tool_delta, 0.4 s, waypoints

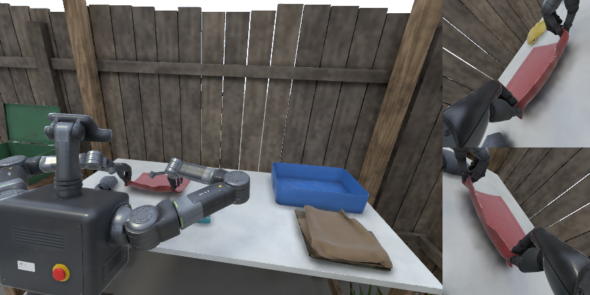R -231 574 932, 3 98 20, -35 -18 92, 0, tips 15 42 124, 22 52 126, 5 50 126, -12 47 121, -28 49 109. L -489 575 966, 3 98 20, -59 18 -79, 0, tips 13 -42 126, 17 -55 126, 2 -53 127, -13 -47 121, -27 -48 110. Base. Camera 641, 1 35 94, 100 -4 0

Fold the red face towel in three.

R500500500500500500501t506537479i497477489m500489494r500500500l500500500 L500498500t505465484i503520492m503512494r500499500l500500500 B500500500
